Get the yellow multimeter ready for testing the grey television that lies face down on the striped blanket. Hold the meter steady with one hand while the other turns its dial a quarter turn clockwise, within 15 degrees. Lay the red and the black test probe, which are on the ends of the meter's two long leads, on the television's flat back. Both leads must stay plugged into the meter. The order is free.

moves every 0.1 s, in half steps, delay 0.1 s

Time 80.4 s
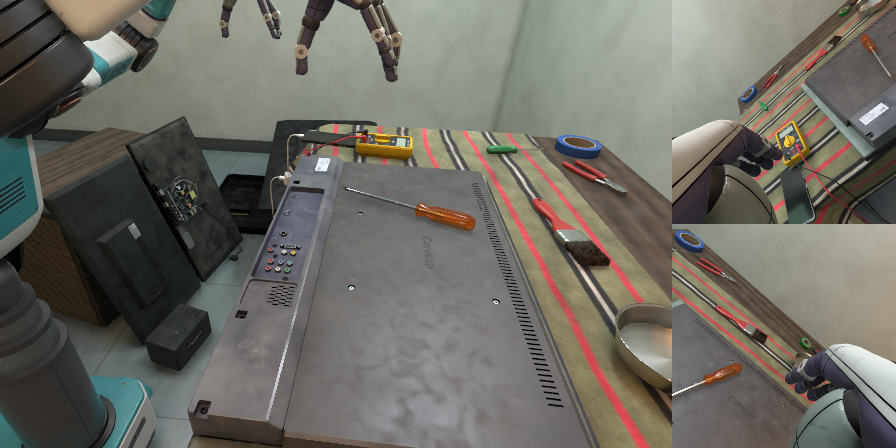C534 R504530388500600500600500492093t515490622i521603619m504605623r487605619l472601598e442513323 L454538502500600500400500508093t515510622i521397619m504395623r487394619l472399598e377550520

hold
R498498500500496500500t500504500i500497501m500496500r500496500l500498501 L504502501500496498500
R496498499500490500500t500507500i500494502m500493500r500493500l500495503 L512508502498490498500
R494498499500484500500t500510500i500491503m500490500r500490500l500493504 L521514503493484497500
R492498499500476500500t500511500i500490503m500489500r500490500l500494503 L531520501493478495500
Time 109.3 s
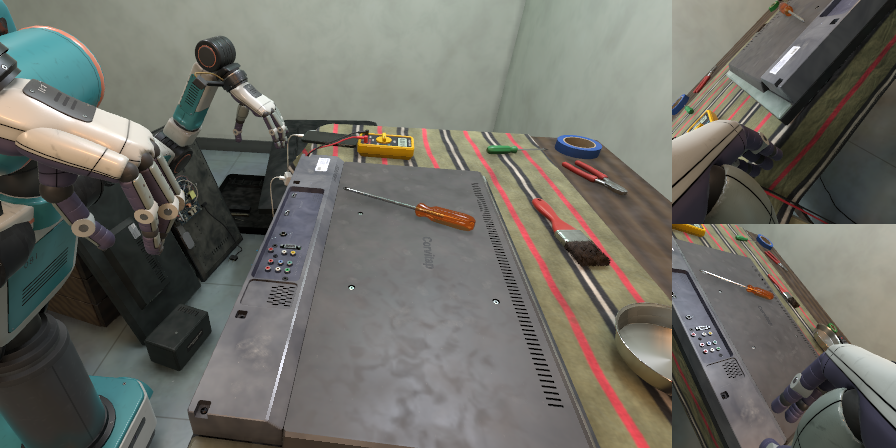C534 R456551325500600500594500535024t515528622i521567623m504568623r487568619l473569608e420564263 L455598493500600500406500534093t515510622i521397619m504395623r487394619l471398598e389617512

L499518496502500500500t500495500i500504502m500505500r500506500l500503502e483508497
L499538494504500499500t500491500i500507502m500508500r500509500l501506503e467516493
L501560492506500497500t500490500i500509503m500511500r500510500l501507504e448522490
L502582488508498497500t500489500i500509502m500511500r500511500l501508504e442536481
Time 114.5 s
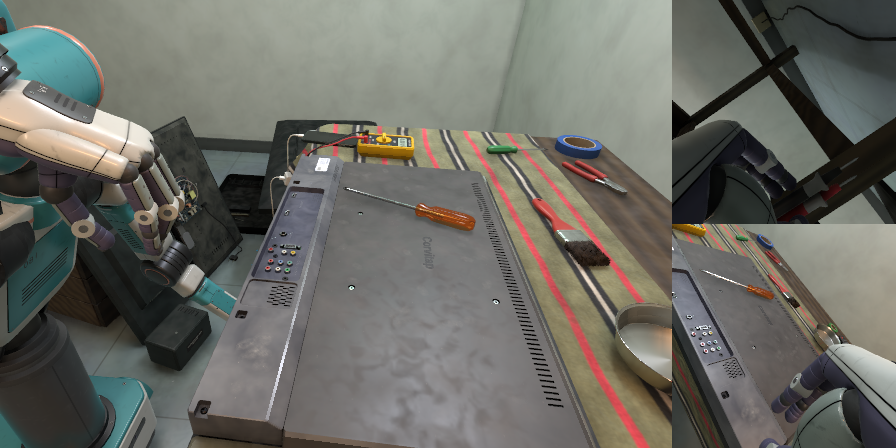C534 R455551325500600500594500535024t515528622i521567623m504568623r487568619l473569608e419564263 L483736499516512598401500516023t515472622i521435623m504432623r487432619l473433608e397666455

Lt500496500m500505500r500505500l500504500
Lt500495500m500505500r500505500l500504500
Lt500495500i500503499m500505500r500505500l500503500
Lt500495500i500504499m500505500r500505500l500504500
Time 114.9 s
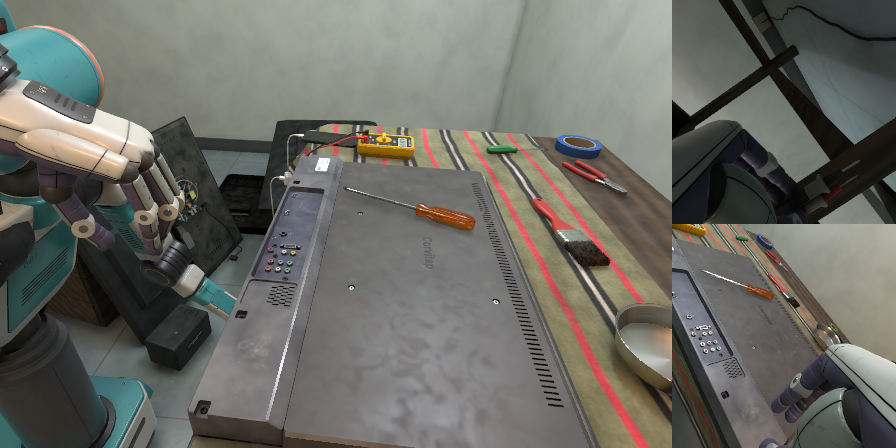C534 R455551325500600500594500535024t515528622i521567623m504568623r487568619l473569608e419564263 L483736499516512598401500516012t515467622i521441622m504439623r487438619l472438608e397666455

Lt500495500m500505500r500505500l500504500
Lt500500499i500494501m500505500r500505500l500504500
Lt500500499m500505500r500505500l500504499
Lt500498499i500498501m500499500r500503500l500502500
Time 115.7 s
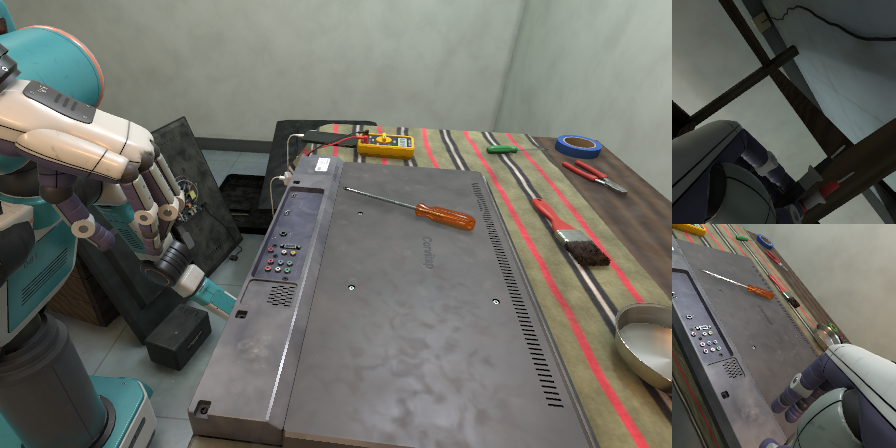C534 R455551325500600500594500535024t515528622i521567623m504568623r487568619l473569608e419564263 L483736499516512598401500516003t516460621i521440622m504444623r487446620l472444607e397666455

Lt502481491i500513496m501507497r501505498l500501500
L499498494i500511496
L496496485m500505498r500502499
L490492473494502503500i499510497
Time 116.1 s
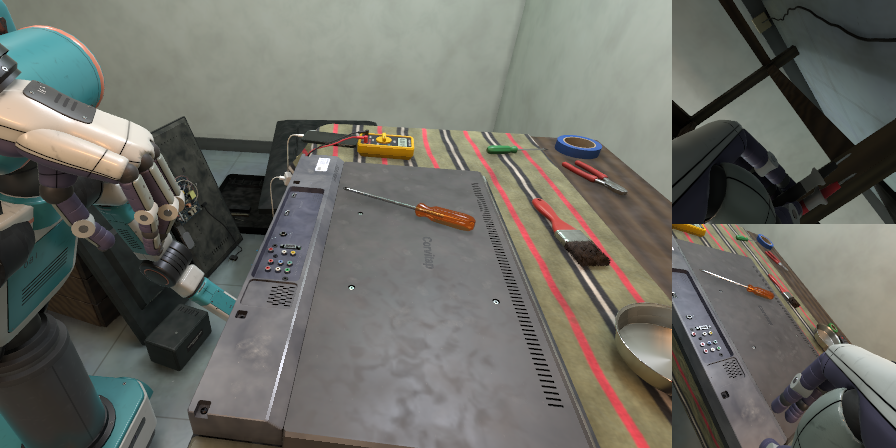C534 R455551325500600500594500535024t515528622i521567623m504568623r487568619l473569608e419564263 L483736498516512598401500516000t515459621i521442622m505447622r488449618l472445607e397666455

L484484464489504506500t503485494i499509498m500502499
L478474461483508509500t502489496i500507498m500501500
L474468462478510514500t502490496i500509497r500499501
L470462464474512516500t503488495
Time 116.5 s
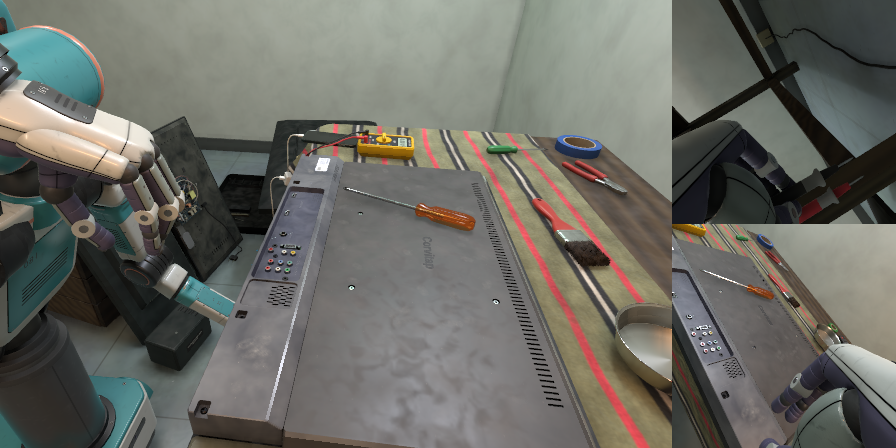C534 R456551325500600500594500535024t515528622i521567623m504568623r487568619l473569608e420564263 L479733490519523595402496520000t515458621i521442622m505447622r488449618l472445607e385667455

L468458467472514515500t503486493i499510497m500503498
L469454469470516515500t503484492i499511497r500501499l501502500
L471454468470516517500t503483492i499512496r500502499
L473450472472516517500i499513496m500503499
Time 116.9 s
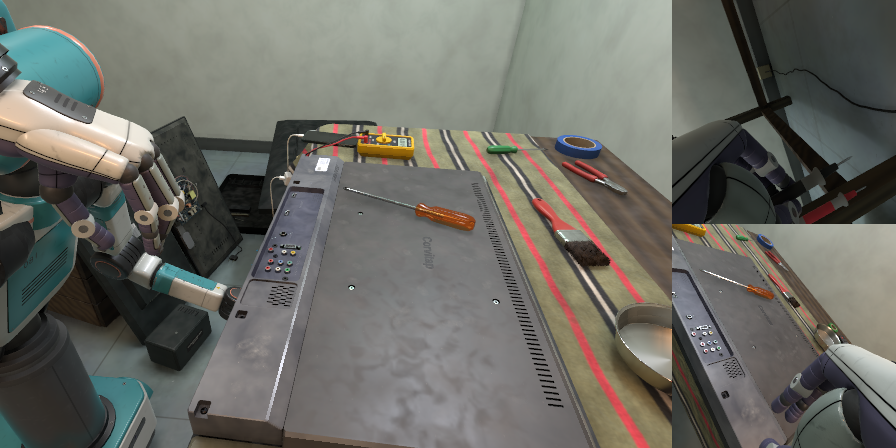C534 R455551325500600500594500535024t515528622i521567623m504568623r487568619l473569608e420564263 L472724483524547585406490532000t515458620i521441622m505447621r488449618l473446607e366664458

L474448476472518517500l500501500
L475442482470518517500
L475438486470520517500
L476434490472522515500
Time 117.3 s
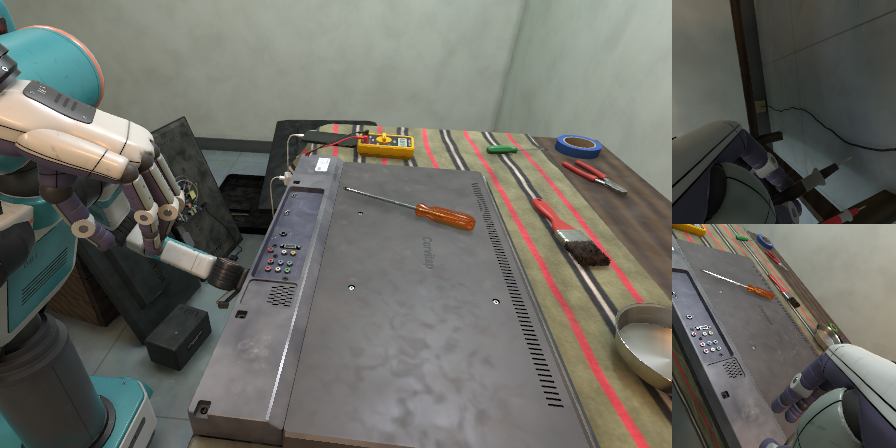C534 R455551325500600500594500535024t515528622i521567623m504568623r487568619l473569608e420564263 L466713477528567569413488547000t515458620i520442622m504448621r488450618l473446607e359653477

L479432493472522515500
L479432495472520517500
L479432495472520517500
L479430495472520517500
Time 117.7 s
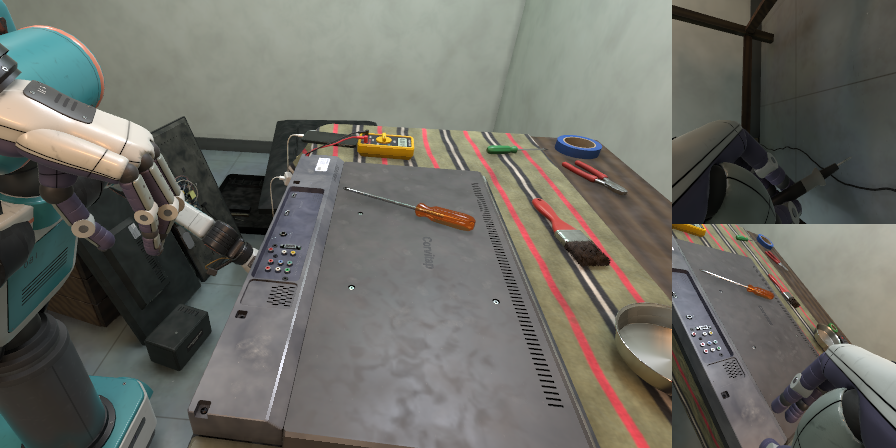C534 R455551325500600500594500535024t515528622i521567623m504568623r487568619l473569608e419564263 L461698474529582548424490564000t515458620i520442622m504448621r488450618l472446607e361631501

L481430497472520517500
L485432494474520516500e533378545
L487434496478518514500e512412522
L490430500480514511500e491442509
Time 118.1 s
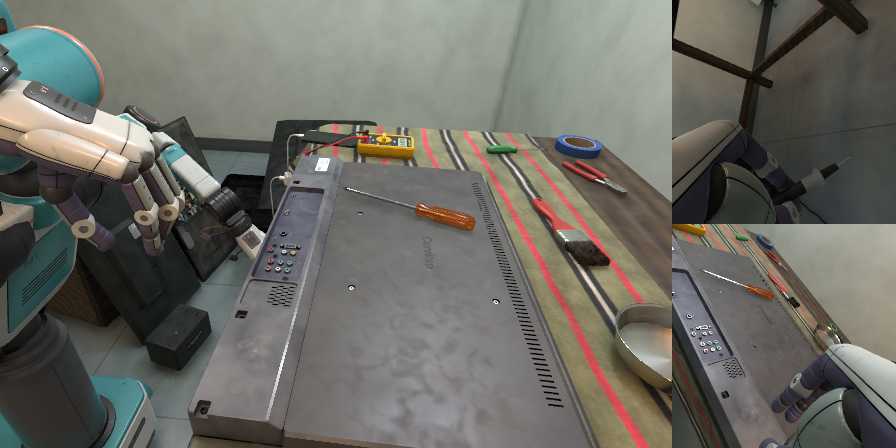C534 R456551325500600500594500535024t515528622i521567623m504568623r487568619l473569608e420564263 L457684471525593526436496577000t515458620i520442622m504448621r488450618l472446607e369602516

L490418504484508513500e465476497
L491406507486506512500m500501500l499501500e449514486
L493396509487504510500e450538480
L496394511490502512500e467544483
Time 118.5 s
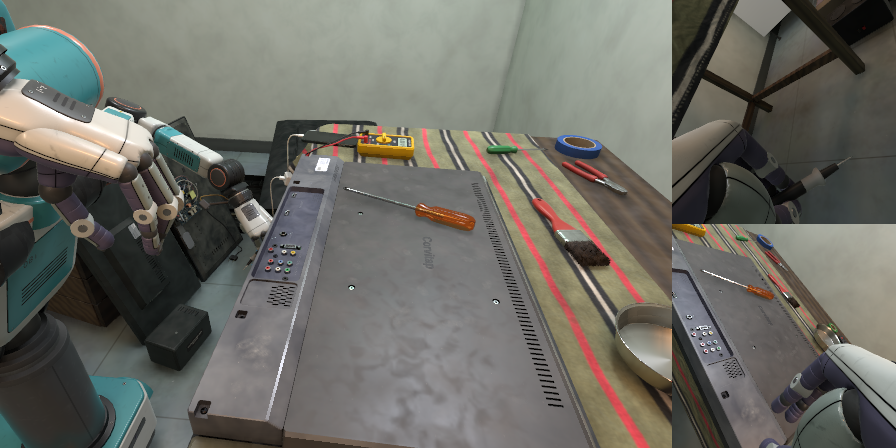C534 R455551325500600500594500535024t515528622i521567623m504568623r487568619l473569608e420564263 L454665472518598513442500581000t515458620i520442622m504448622r488450618l472447607e362596515

L496390513492500511500e491528491
L494390513494500511500e508504501
L496390513494500513500
L496390513492498513500
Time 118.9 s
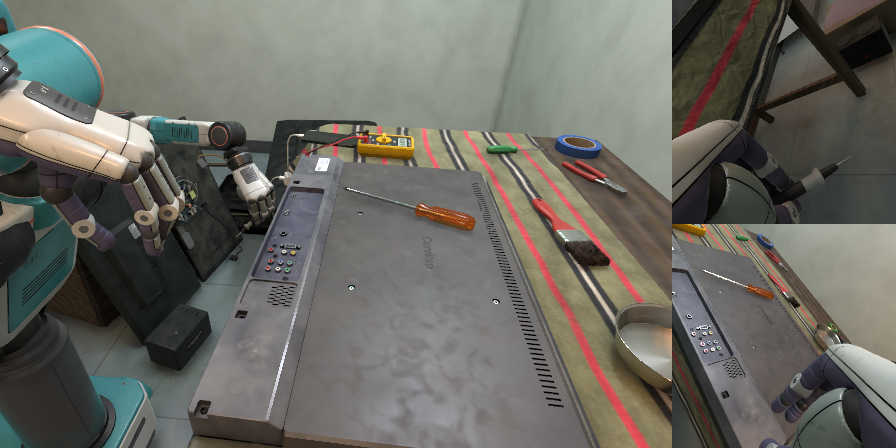C534 R456551325500600500594500535024t515528622i521567623m504568623r487568619l473569608e420564263 L453641474511599507443500582000t515458620i520442622m504448622r488450618l472447607e358601513

L498390514492498511500
L499390516493496509500
L503392520495492509500e539478514
L507392521497486507500e541470514
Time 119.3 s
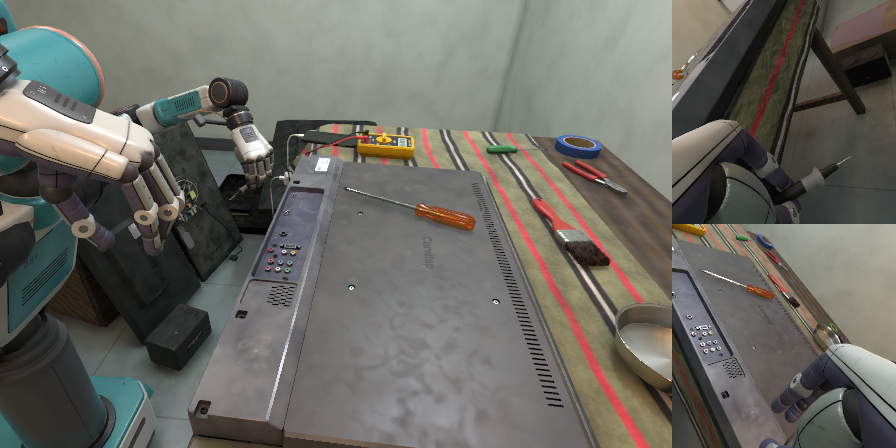C534 R456551325500600500594500535024t515528622i521567623m504568623r487568619l473569608e420564263 L452617477503600501441501581000t515458620i520442622m504448622r488450618l472447607e365599515

L514392522499482504500
L518396523498478502500
L524402523498474500500
L531410517500474500500
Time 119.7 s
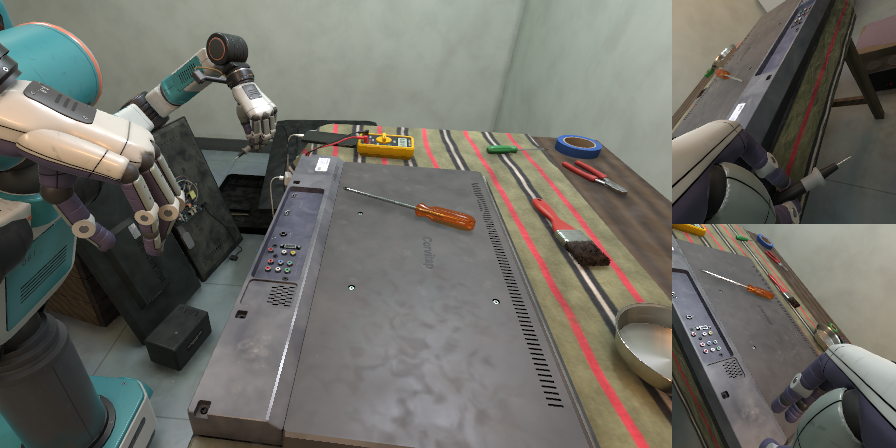C534 R456551325500600500594500535024t515528622i521567623m504568623r487568619l473569608e419564262 L455593482501600500430501571000t515458620i520442622m504448622r488450618l472447607e375593518

L546426507502472500500
L562442494500468500500t503484493i500512496l501500500
L576460484500464500500
L586472478500462500500t503483493
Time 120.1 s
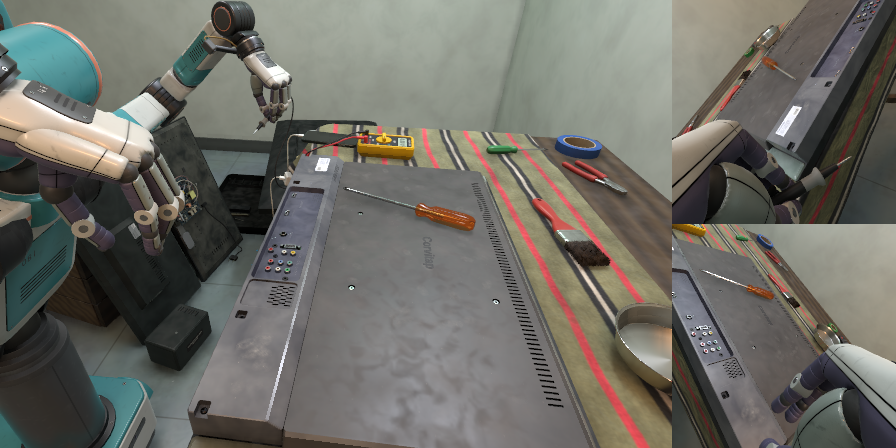C534 R455551325500600500594500535024t515528622i521567623m504568623r487568619l473569608e419564262 L467578482500600499415501553000t515458620i521442622m504448622r488450618l472447607e389584519

L583478477500466500500l500501500e569464489
L574480478502470498500i499513496l500502500e563470488
L558486483502476498500e549478490
L537488488500484498500
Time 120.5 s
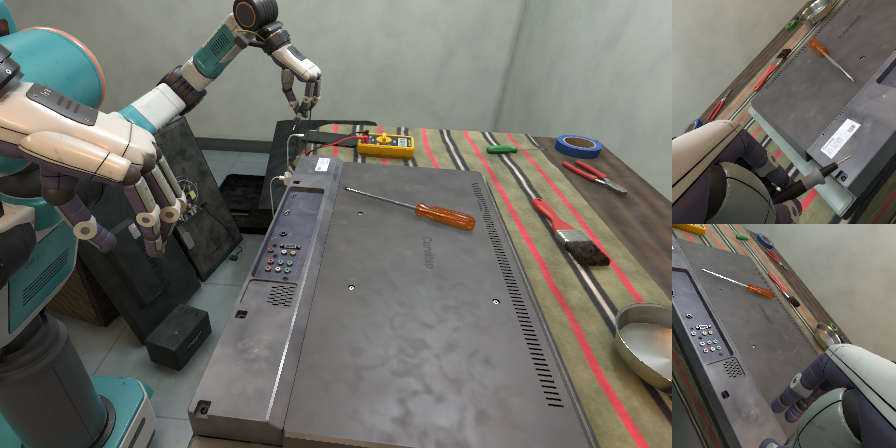C534 R456551325500600500594500535024t515528622i521567623m504568623r487568619l473569608e420564263 L485573477500600500405500531000t516457621i521442622m504448622r488450618l472447607e403576517

L515496496500492500500
L504500499t502489495i500510497m499500500r500499501
hold
hold
